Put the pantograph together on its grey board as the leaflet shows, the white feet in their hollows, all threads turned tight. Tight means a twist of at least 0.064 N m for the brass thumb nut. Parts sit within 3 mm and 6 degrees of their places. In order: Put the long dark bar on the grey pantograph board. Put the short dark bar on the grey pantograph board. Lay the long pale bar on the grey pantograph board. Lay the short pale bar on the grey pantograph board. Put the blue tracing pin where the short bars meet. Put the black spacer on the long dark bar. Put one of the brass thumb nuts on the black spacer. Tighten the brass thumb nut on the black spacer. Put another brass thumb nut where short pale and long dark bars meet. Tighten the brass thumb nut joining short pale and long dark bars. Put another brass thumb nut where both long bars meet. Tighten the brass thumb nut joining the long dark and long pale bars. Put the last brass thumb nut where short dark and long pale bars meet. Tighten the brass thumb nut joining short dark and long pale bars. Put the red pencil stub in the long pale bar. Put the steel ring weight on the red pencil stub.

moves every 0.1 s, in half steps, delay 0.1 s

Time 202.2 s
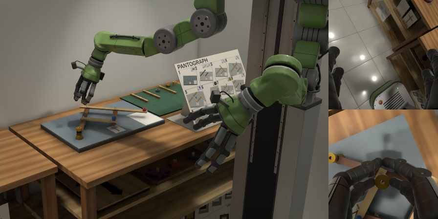C522 R413668690460591486465499594000t518493646i518506646m482517646r482479646e505597662 L519622497433573513484469594126t518574647i518426647m482426647r482574647e594602555

hold
hold
hold
hold
hold
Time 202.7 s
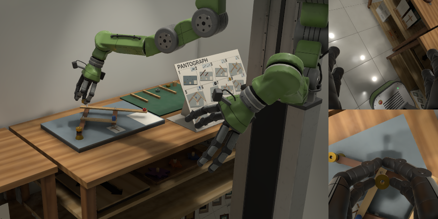C522 R414668691460591485465500594000t518493646i518506646m482517646r482479646e505597662 L520621498433573513484469594126t518574647i518426647m482426647r482574647e594602554

hold
hold
hold
hold
hold
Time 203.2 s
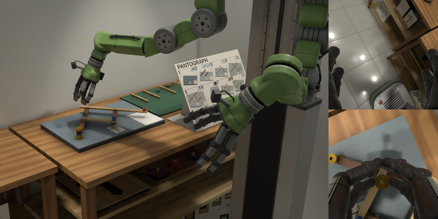C522 R414668691460591486465500594000t518493646i518506646m482517646r482479646e504597662 L520621497433573513484469594126t518574647i518426647m482426647r482574647e594602554

hold
R498500496
R496502496498500500500
R498510498
R502522500
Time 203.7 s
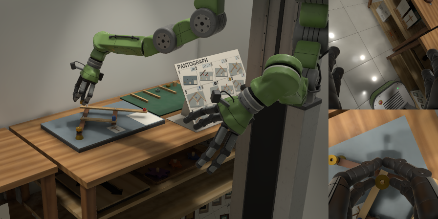C522 R413669690460591485465500594000t518493646i518506646m482517646r482479646e504597662 L519621497433573513484469594126t518574647i518426647m482426647r482574647e594602554

R504532500
R504530500
R502520500
R502512500
R502504500
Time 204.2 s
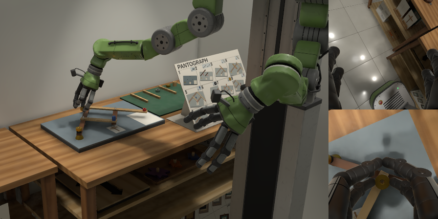C522 R413676690460591485465500594000t518493646i518506646m482517646r482479646e502598663 L520621497433573513484469594126t518574647i518426647m482426647r482574647e594602554

hold
hold
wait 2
R502504500
R502512498
R502518498
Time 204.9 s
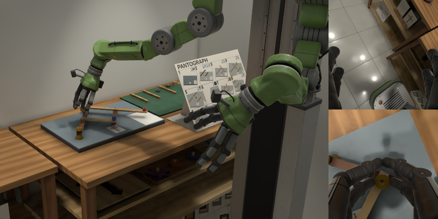C522 R413678690460591485465500594000t518493646i518506646m482517646r482479646e502599663 L520621497433573513484469594126t518574647i518426647m482426647r482574647e594602554

R502518500
R502516500
R504512500
R504510500
R502506500
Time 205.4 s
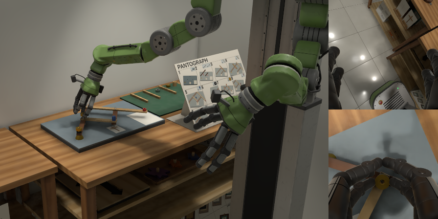C522 R413683690460591485465501594000t518493646i518506646m482517646r482479646e501599663 L520621497433573513484469594126t518574647i518426647m482426647r482574647e594602554

R502502500
hold
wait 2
Ri500497499m500496499r500504499
Rt500496500i500503500m500499499r500502499
Rt500488501i500513501m500505500r500498500
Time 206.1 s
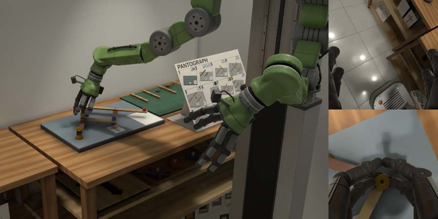C522 R413684690460591485465500594000t518493646i518506646m482517646r482479646e501600664 L520621497433573513484469594126t518574647i518426647m482426647r482574647e594602554

Rt500483501i500518501m500508501r500496501
Ri500516501m500508501
Ri500510500m500505500r500497500
Rm500502500
hold
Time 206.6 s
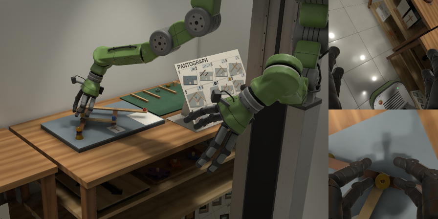C522 R413684690460591485465500594032t518475647i518524647m482525647r482476647e501600664 L520621497433573513484469594126t518574647i518426647m482426647r482574647e594602554

hold
hold
R502488500
R502478500
R504472500502500500500
R504472500504498498500
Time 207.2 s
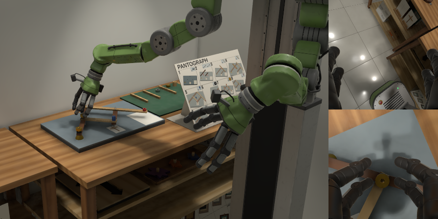C522 R413681690460591485465500594034t518475647i518525647m482525647r482475646e501599663 L519621497433573513484469594126t518574647i518426647m482426647r482574647e594602554

R504478500509486491500
R506486500517470483500
R506492502524452478500
R506498502528436476500
R506500502528420474500
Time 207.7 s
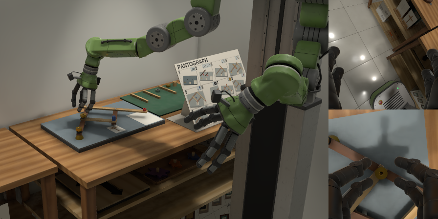C522 R414677690476597491440492579034t518475647i518525647m482525647r482475646e497596663 L520621497433573513484469594126t518574647i518426647m482426647r482574647e594602554

R508498501524406474500
R508496501519400479500
R506498500513400483500
R504498500507400491500
R504498500502398498500
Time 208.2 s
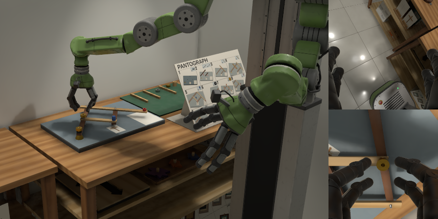C522 R416678690500600500400500500034t518475647i518525647m482525647r482475646e485591664 L519621497433573513484469594126t518574647i518426647m482426647r482574647e594602554

R504498500500398500500
R502496500500398500500
R502498500500398500500
R502498500500400502500
R504498500500400500500
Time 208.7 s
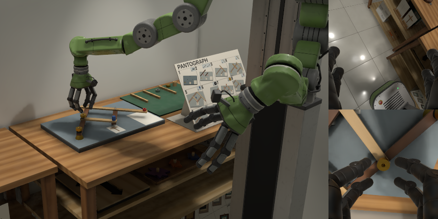C522 R416678691500600500443500418034t518475647i518525647m482525647r482475646e485593664 L520621497433573513484469594126t518574647i518426647m482426647r482574647e594602554

R504498500500398500500
R502500500500398500500
R502508500500400500500
R502512500500398502500
R502516500500400502500
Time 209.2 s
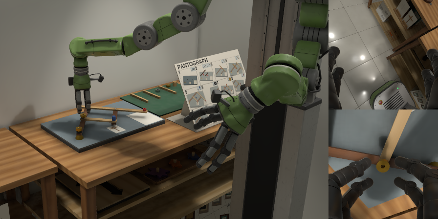C522 R416679690500600500535499406034t518475647i518525647m482525647r482475646e485594664 L520621497433573513484469594126t518574647i518426647m482426647r482574647e594602554

R504520500502416500500
R502518500502436500500t500504500i500497500m500497500r500502500
R502514500500458502500t500506500i500495500m500495500r500505500
R502508500500476502500i500495500m500495500
Ri500496500m500496500r500504500
